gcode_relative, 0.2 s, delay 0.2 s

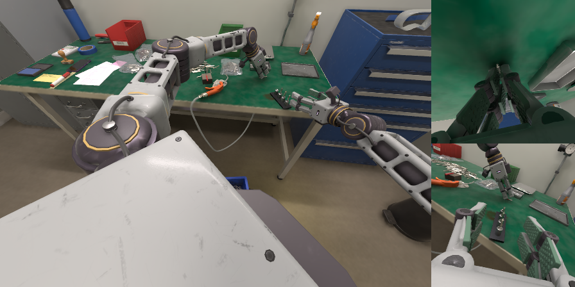R 652 278 97, 33 91 -24, 94 -34 -1, 64. L 784 585 29, 57 -16 -80, 27 96 1, 5. Camera 72 64 465, 37 50 -78, 80 -60 0

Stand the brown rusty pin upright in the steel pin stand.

T2 G91 G1 X-25.2 Y-11.9 Z0.6 A0.0 B0.0 C0.0 S0.0
